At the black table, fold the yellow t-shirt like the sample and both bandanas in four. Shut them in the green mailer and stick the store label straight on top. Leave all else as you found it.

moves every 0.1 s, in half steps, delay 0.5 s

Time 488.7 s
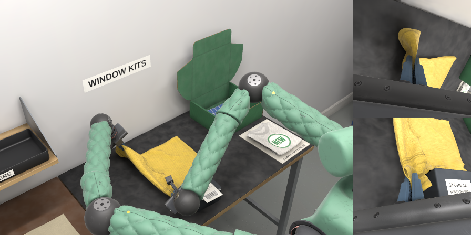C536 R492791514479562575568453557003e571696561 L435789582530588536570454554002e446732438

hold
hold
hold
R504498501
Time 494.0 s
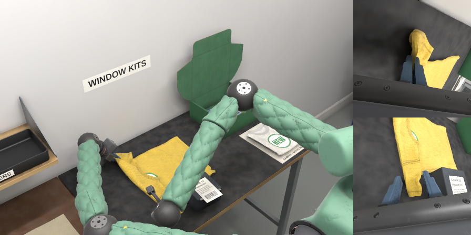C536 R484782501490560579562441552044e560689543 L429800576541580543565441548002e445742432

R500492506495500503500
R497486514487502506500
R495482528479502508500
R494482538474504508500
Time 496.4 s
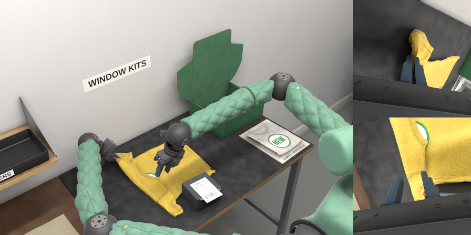C536 R482777532467594501572525565038e610716593 L429800577541580543565441548002e445742431

R516530527469498511500e547582511
R517532525469498511497e547582509
R521538526470496513500e551586506
R520536523473496512500
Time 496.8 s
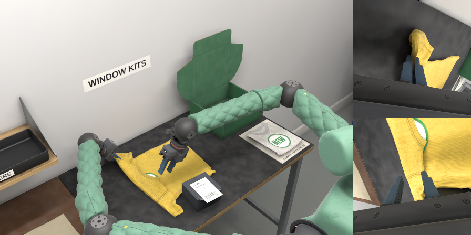C536 R484782539458588478566547559038e623730599 L429800577541580543565441548002e445742431

R516530520475496511500
R513520513483498507500
R509510505491500503500
hold
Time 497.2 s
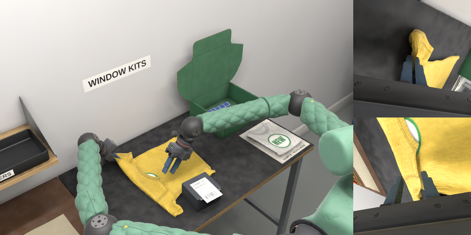C536 R488790544451577460560563548035e634745602 L429800577541580543565441548002e445743431

hold
hold
R499500496502498501500
R494504492504498501497
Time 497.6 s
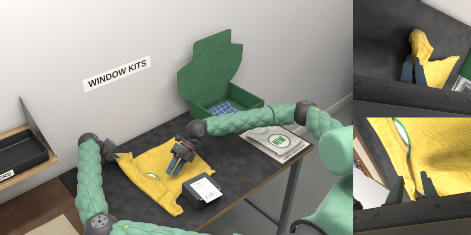C536 R490794547449571451557570542035e641755602 L429800577541580543565441548002e445742431

R488506485506500502500
R483508482506500500500
R481510481508500501500
R482510484508500501500
R488506485506500500500
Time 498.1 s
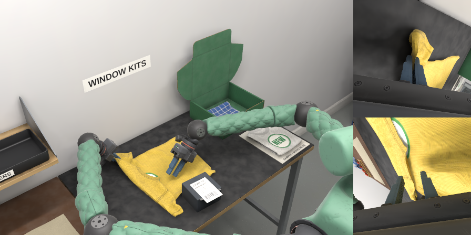C536 R489794546449571451557570543035e640756601 L429800577541580543565441548002e445742431

R491504489504500499497e475502492
R496502494e483502494
hold
hold
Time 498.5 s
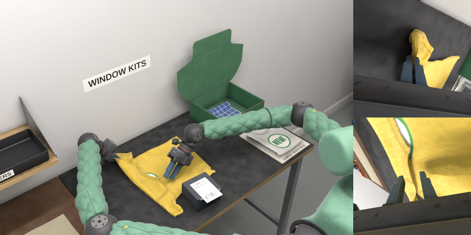C536 R485797543449573455557568546032e635755600 L429800576541580543565441548002e445742431

hold
hold
hold
hold
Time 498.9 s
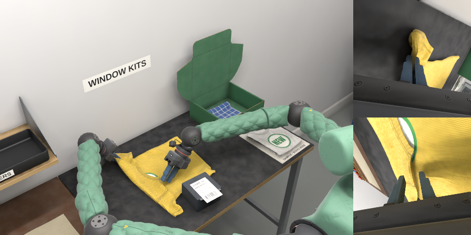C536 R483798541449574457557567548029e633754600 L429800577541580543565441548002e445742431

R503500499
R503502499
R502502501
R502502501
R503502499
R503504499
hold
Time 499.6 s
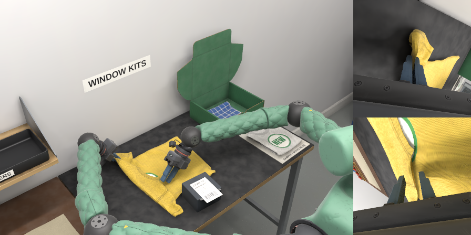C536 R483799541449574457557567548029e632754600 L429800576541580543565441548002e445742431

R504502501
R503502499
R503502499
R504496501
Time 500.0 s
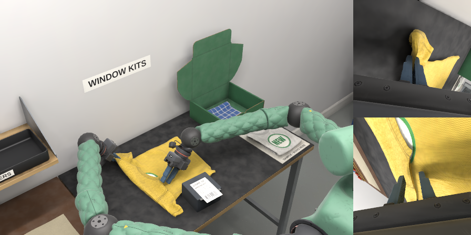C536 R483800541449574457557567548029e632755600 L429800576541580543565441548002e445742431

hold
hold
R503498499
hold
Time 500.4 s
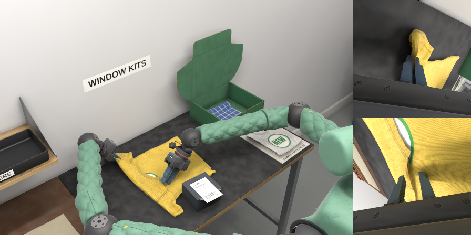C536 R483801541449574457557567548029e633755600 L429800576541580543565441548002e445742431

hold
R503496499
hold
R501494498
R499492497
R497492495
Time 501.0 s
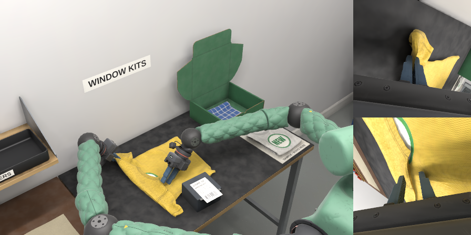C536 R483800541449574457557567548029e633755600 L429800577541580543565441548002e445742431

R497496495
R496496492
R492496491
R489496488
R490496486
R488496485
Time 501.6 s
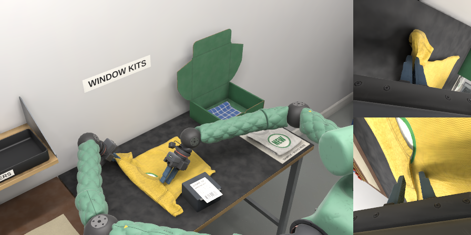C536 R482800540449574457557567548029e632755599 L429800576541580543565441548002e445742431

R486496485
R487498487
R491498489
R497496495
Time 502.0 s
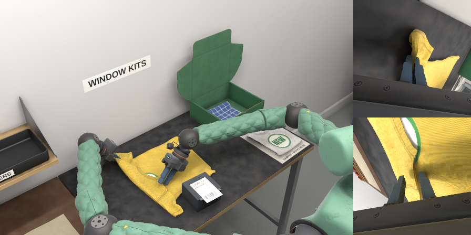C536 R480800538449574457557567548029e629755599 L429800576541580543565441548002e445742431

R501496498
hold
hold
hold
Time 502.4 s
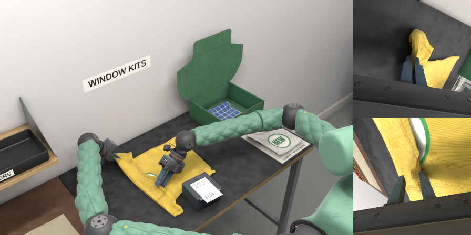C536 R477800535449574456557567548029e626756597 L429800577541580543565441548002e445742431

hold
hold
R503496499
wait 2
R501498498503500497503
R501498498509500492505
R499498496513500487500e465470492
R499498496516500484500
R499496496516500482500
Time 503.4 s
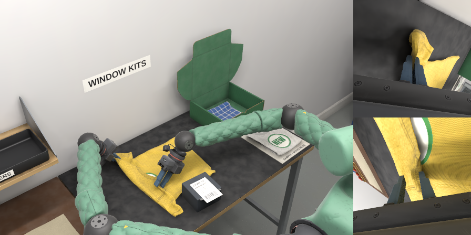C536 R477800535449574457557567548029e625756597 L429800576541580543565441548002e445742431

R501498498517502480505
R499500497517502480500 L504496499
R499500497517500480500
R501500496517500480500
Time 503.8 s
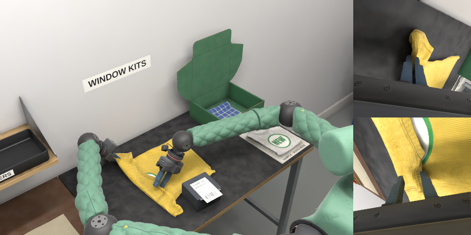C536 R476800535455581463562558553034e620749597 L429800576541580543565441548002e445742431

R501498498517500480500
R501500498517500480500e447470474
R501500498517500480503
R501502496519500481500
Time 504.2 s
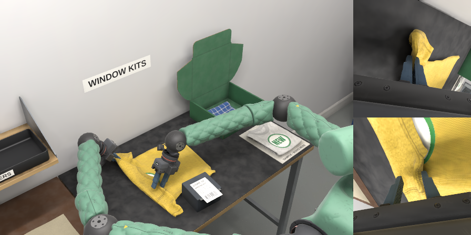C536 R475801534467591473569542558039e611741594 L429800576541580543565441548002e445742431

R501502496516500482500
R501502498514500484500
R500498500510500489500
hold
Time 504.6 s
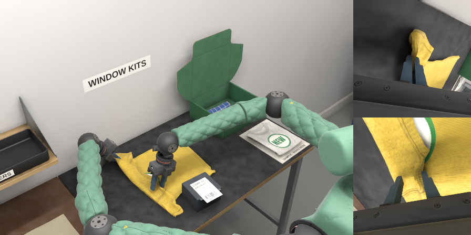C536 R475801534481597484574525562039e602733590 L429800576541580543565441548002e445742431

R503498499503500499497
R504498499500500500496
R503496499500500500509
hold
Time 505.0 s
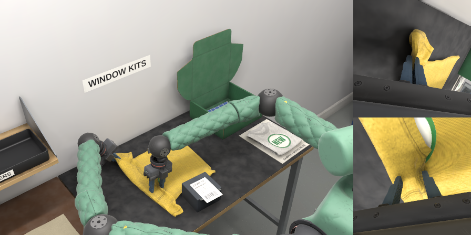C536 R475802534492599494576510564042e595729586 L429800576541580543565441548002e445742431

hold
hold
hold
R504498501500500500493
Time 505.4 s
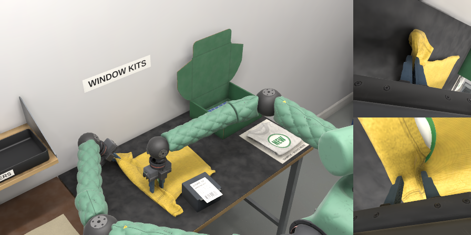C536 R475802534493600494576509564038e594728585 L429800576541580543565441548002e445742431

R504498501500500500490
R506498502500500500490
R506498502500500500492
hold
R504498501500500500494
hold
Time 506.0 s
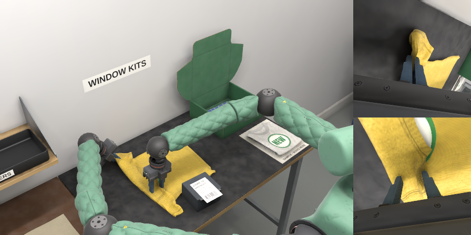C536 R475802534493600494576509564035e594728585 L429800576541580543565441548002e445742431

R504498499500500500495
R503496499
R503496499500500500497
hold
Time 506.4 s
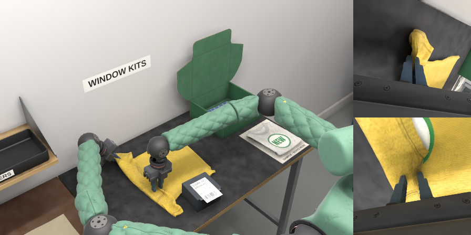C536 R475803534493600494576509564017e595728586 L429800576541580543565441548002e445742431

hold
hold
hold
hold
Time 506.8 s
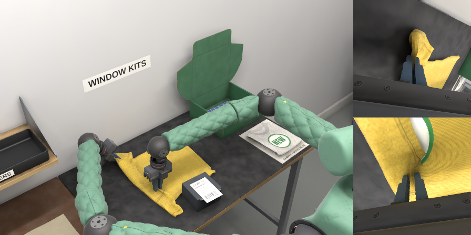C536 R475803534493600494576509564009e595728586 L429800576541580543565441548002e445742431

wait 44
R502496501499500502497
hold
hold
hold
hold
hold
hold
hold
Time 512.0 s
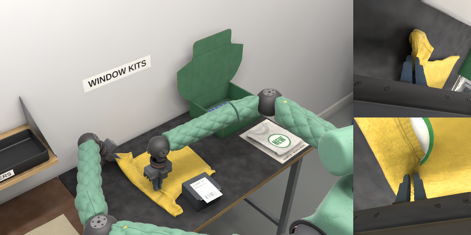C536 R475803534493600494576510564003e595729586 L429800576541580543565441548002e445742431

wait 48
R503488499503500499500
R501480496503500497500e483490488 Le508510521
R498468493503500497500
R494462492504500495500
R493462489504500495500
R492466487504500495500
R489470484506500494500
R487474481509500492500
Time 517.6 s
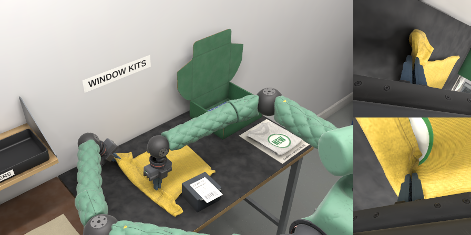C536 R475800534494600496576507564003e594725585 L429800576541580543565441548002e444742431

R482478477509500490500
R481480475508500490500
R480482472507500492500e447494455
R480486472507500492500e450490454
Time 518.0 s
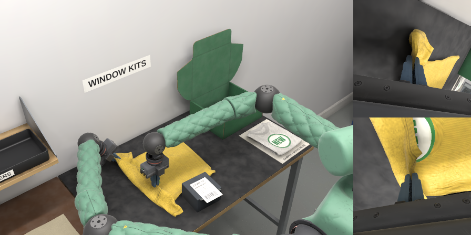C536 R472793531499600499577502564003e589721581 L429800576541580543565441548002e445742431

R480492472509500492500e447498451
R480498472507500492500e454510455
R481506475506500494500e454514455
R481508475506500494500
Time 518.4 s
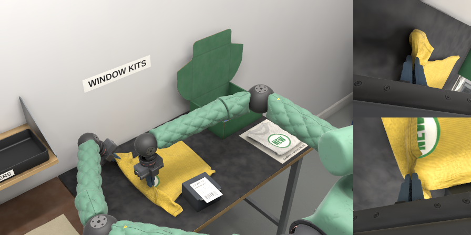C536 R469790527505600504576494564003e580717574 L429800576541580543565441548002e445742431

R482512473506500494500
R482512473506500496500
R483516475506500496500
R484518478
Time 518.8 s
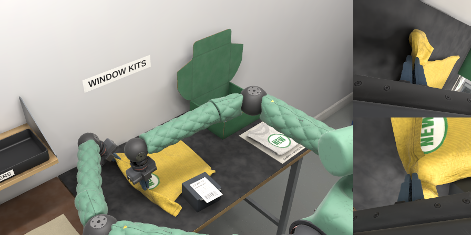C536 R464789522511599509576486564003e572715566 L429800576541580543565441548002e445742431

R484522478
R488522479
R490520484
R495514490
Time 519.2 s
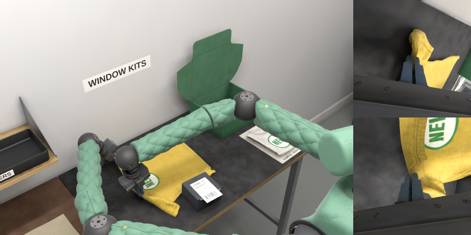C536 R459792516515598513575480563003e565717559 L429800576541580543565441548002e445742431

R498508493
R501500496
hold
hold
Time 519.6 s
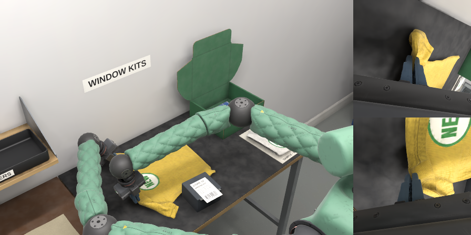C536 R456798512516598514575479563003e561720555 L429800576541580543565441548002e445742431

hold
hold
hold
L503496499500500500510
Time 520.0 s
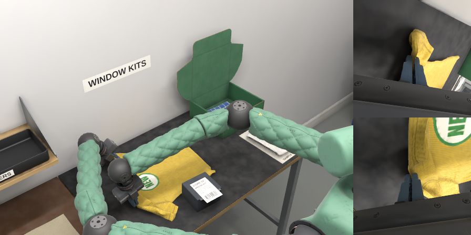C536 R455799511516598514575479563003e560721554 L429800576541580543565441548002e445742431

L503496499500500500505
R503498499 L503496499500500500514
R501500498
R501500498 L501494498500500500515
R501500496
R501500496 L499494496499500502500
R499502496e484510480 L494496492496500507500
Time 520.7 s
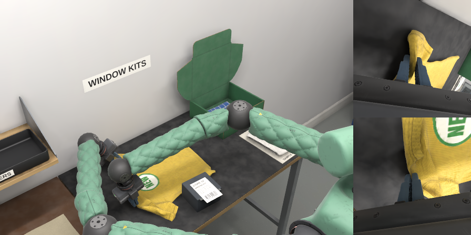C536 R455799511516598514575479563003e560721554 L429800576541580543565441548012e445742431

R497502495e485510480 L488494485489498513500
R496500492 L480494477486498516500
R498500493 L472490470485498520503
R500502494 L473498468483498520500
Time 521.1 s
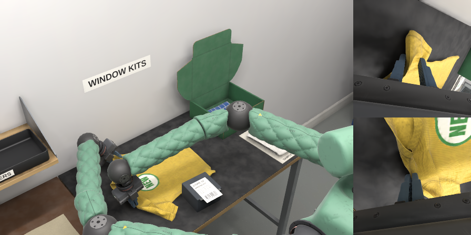C536 R454800510516598514575479563003e560722553 L429799576541581543565441548027e444742431

R499500496 L477494473484498518500
L485490480486498516503
L492482485489496513505
L496472486490496511500
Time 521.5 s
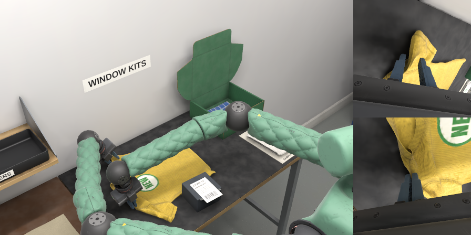C536 R453801509516598514575479563003e559722552 L424799572531588536570453554030e444737430

L498464487491496510503e503476518
L499458489491496510500
L501452490492496510500
L504458493493498508500
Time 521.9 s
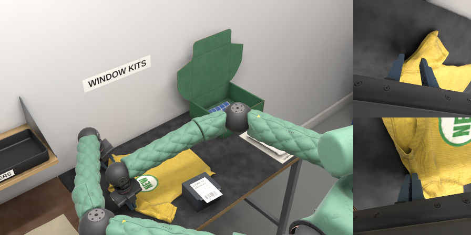C536 R453802509516598514575479563003e558722551 L420798567520594528573466559035e443732430

L504468493494498506500
L505482497
L503492499
hold
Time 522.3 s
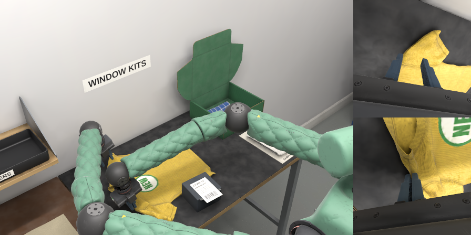C536 R453802509516598514575479563003e558722551 L419790565513597523574475563038e443724429

hold
hold
hold
hold
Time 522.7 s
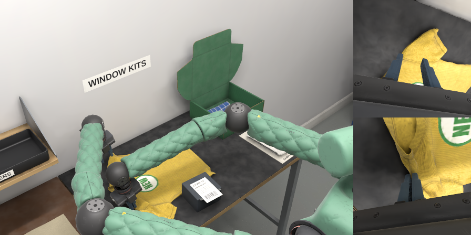C536 R453802509516598514575479563003e558722551 L420787564510597520574479564038e443722429

L503494497
hold
L503496499
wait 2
R503498499500500500505
hold
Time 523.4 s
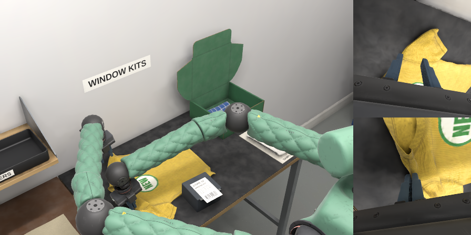C536 R453802509516598514575479563003e558722551 L420787564510597520574479564038e443722429

R503496499500500500509
R501496498
R499496497500500500509
R499496497
R497492495499500502503 L503494499499498502503
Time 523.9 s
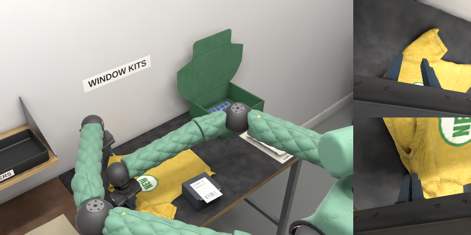C536 R453802509516598514575479563006e558722551 L420787564510597520574479564038e443722429

R496484494497502503500 L504490499497492503500
R494474492494502504500 L507484498494490504505
R494462492494504506500 L509480497492488506500
R496458492496506507507 L508480494492486504509e507490523
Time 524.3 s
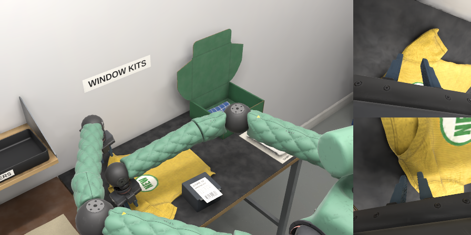C536 R452802508516598514575479563023e558723550 L420787564510597520574479564038e443722429

R499456497496510507500 L509480492492482504500e507486523
R507458504496516505506 L510482489493478502510
R517456518496524505500e513488517 L513482485493472502500
R527456532498528506507 L516484478492470499505
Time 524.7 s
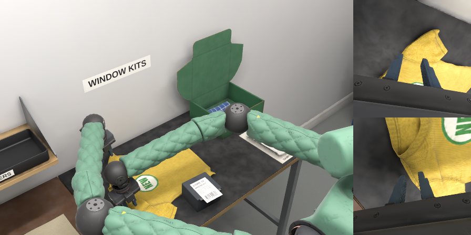C536 R450798507514599511576483562026e558722551 L420785564506598517570483569038e444720430

R538452544497530508500 L521482473492468499500
R548454552497530508506 L523482470492468499505
R556452561498532506500e556488559 L526484466494468500500
R561456564498530506507e559484557 L527486463494468500505
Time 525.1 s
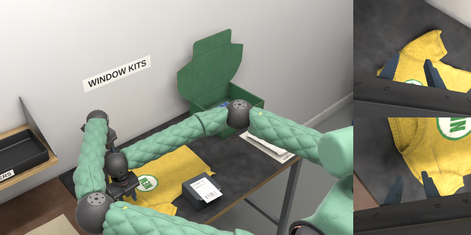C536 R451790507511599507582487556039e561718554 L421782562503599514561488578052e444715430

R562458567496530505500e560488556 L528486459492468499500
R564464568496530505507e564492555 L530486459492470497505
R566468568498530506500 L532488460492468497500
R564478561498530506505 L532492460492468499504
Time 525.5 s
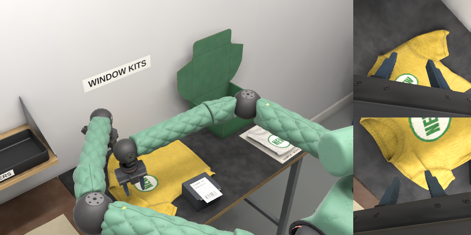C536 R460780518506600504594493534052e573712567 L426779556500600508538492592062e443712425

R562486554497532503500 L532494462494468500500
R559494551497534501503e553504537 L531496464496470499500e499498489
R558496547500534500500 L532496462498470499500
R557496544500534500503 L535496463498470499504
